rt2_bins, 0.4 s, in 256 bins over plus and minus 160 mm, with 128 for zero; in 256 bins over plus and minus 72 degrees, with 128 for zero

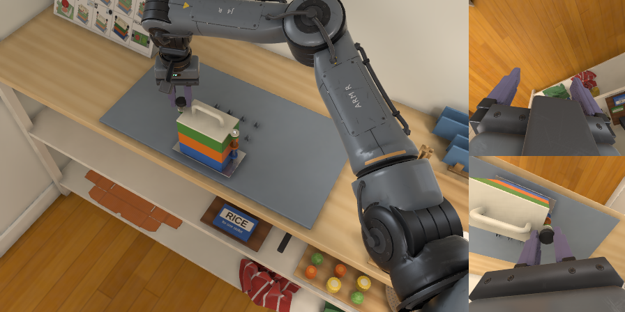R 245 -789 1027, 0 0 -100, 96 -29 0, 26. L 385 -76 832, 0 0 -100, 0 -100 0, 94. Base. Camera 360 -93 1794, -20 -53 -82, -95 32 2

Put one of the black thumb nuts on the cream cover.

0 128 128 128 128 128 128 142 128 128 128 128 128 128 0 128 128 128
